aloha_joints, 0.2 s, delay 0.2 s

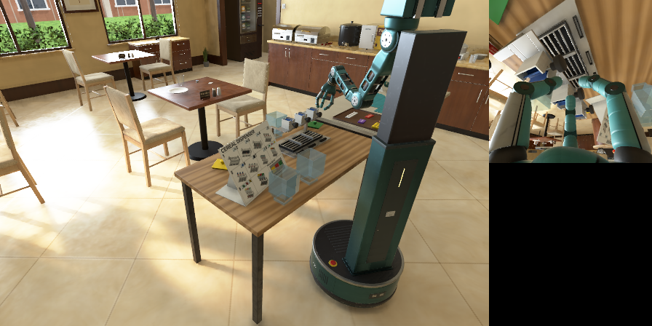R joints -8 19 100 -5 -83 -145, 527 94 985, -2 30 -95, -92 37 13, 32, tips 0 -24 153, 21 12 153, -22 12 153. Torso joints 798. Base. Camera -1120 879 1613, 85 -14 -51, -18 -98 -2
[-0.131, 0.325, 1.744, -0.079, -1.456, -2.532, 0.22, 0.000, -0.024, 0.153, 0.021, 0.012, 0.153, -0.022, 0.012, 0.153, 0.798, 0.000, 0.000, 0.000]

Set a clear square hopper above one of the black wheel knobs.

[-0.415, 0.127, 2.023, -0.172, -1.498, -2.607, 0.22, 0.000, -0.023, 0.153, 0.021, 0.012, 0.153, -0.021, 0.012, 0.152, 0.798, 0.000, 0.000, 0.000]
